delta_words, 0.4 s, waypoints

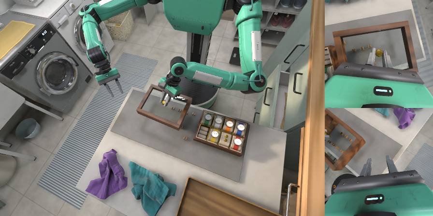R -326 687 441, 24 78 -57, -92 0 -39, 43. L -75 715 385, -40 84 -38, -70 0 72, 21. Camera 884, -10 89 44, 99 12 0

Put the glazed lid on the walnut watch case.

R right 0 L right 139 near 60 ccw 2 close 9
